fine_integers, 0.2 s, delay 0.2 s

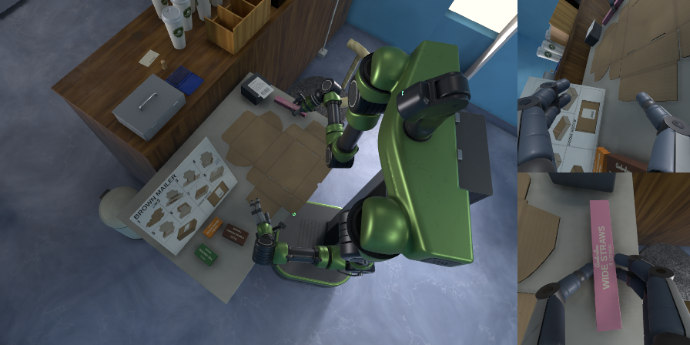R 284 -527 803, 52 -28 -80, -35 -93 10, 26, tips 0 -21 145, 12 22 146, -12 21 147. L 350 63 902, 32 -89 -34, -49 15 -86, 95, tips 0 57 146, 12 -55 147, -12 -55 147. Base. Camera 338 435 2170, 4 -39 -92, -98 -19 4
28358,-52727,80325,27685,-4505,8720,2594,0,-2134,14537,1152,2246,14619,-1151,2093,14665,34987,6321,90204,9558,-23427,17820,9509,0,5672,14577,1151,-5547,14664,-1152,-5547,14664,0,0,0

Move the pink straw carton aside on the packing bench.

28358,-52725,80344,27686,-4507,8720,3536,0,-2675,14563,1152,2771,14651,-1152,2550,14694,34986,6303,90208,9556,-23424,17825,9569,0,5700,14592,1152,-5537,14677,-1152,-5537,14677,0,-8,1
